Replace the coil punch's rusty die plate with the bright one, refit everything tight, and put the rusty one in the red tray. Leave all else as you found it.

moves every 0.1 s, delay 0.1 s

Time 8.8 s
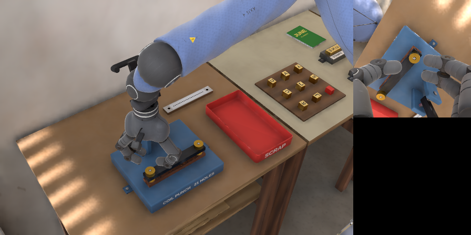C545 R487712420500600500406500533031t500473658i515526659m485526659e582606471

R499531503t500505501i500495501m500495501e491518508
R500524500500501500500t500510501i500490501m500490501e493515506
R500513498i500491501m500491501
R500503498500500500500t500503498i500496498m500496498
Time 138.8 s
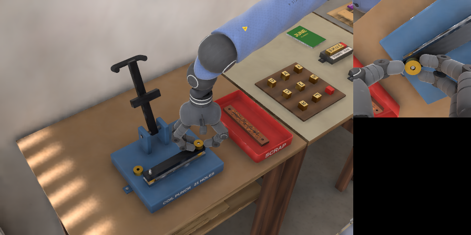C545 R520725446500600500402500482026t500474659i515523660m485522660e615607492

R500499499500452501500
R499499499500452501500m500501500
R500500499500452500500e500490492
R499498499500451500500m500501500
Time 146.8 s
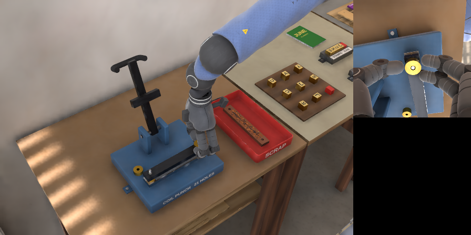C545 R520725446500600500555500416027t500474658i515524660m485524659e615593481

R500499499500450501500
R500498498500450501500
R499498499500450501500e499489487
R499498499500450501500
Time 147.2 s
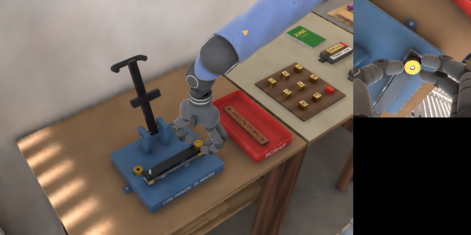C545 R520725446500600500597500476027t500474658i515524660m485524659e615587476

R500499498500450500500
R500499498501450500500e497489486
R500499498500450501500e498487484
R500498499500450501500
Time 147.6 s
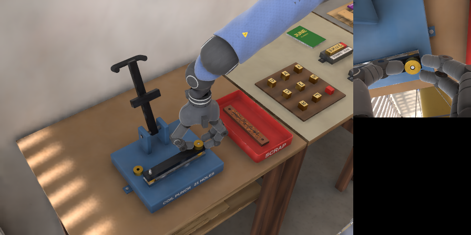C545 R520725446500600500587500548027t500474658i515524660m485524659e614581469

R500499499500450501500
R500499499500450500500e497490485
R500499499500450500500
R500498498500450500500
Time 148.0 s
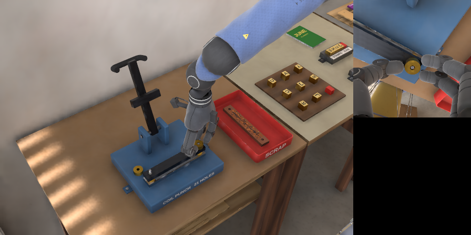C545 R520725446500600500531500595027t500474658i515524660m485524659e613577462

R501499498500450501500t500503500i500499500m500499500e497489483
R501499499500450501500t500506500i500496500m500496500
R500498499500450501500
R500499499500466500500t500499500i500496500m500496500
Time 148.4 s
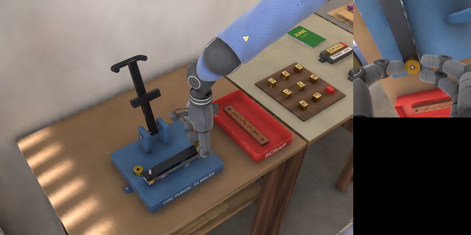C545 R520725446500600500467500594024t500476658i515524660m485523659e613573456

R500499500500504500500i500496501m500496501
R500499500500536500500i500496501m500496501e502509514
R500500499500549500500i500495500m500496500
R499499498500551499500t500504499i500498499m500498499
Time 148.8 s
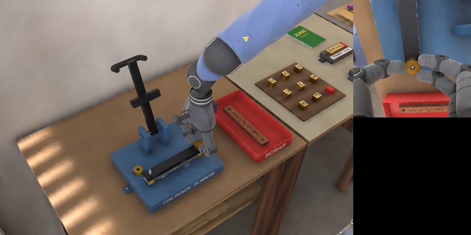C545 R520725446500600500472500596020t500475659i515518660m485518660e613574458

R499499498500550499500t500512495i500493496m500493496e500512518
R499499498500550499500t500519490i500487492m500487492
R499499498501550500500t500520488i500485491m500484491
R499499499500550500500t500520488i500483490m500482490e501513517
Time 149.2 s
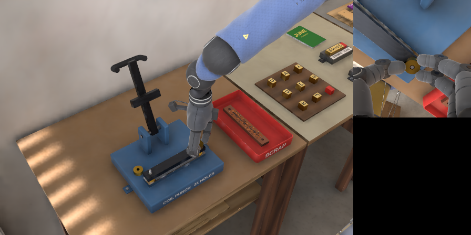C545 R520725446500600500545500589017t500478658i515518660m485518660e614579466

R499499499500550500500t500520489
R499499499500550499500
R499499499500550500500i500482490e501515517
R500500499500550500500
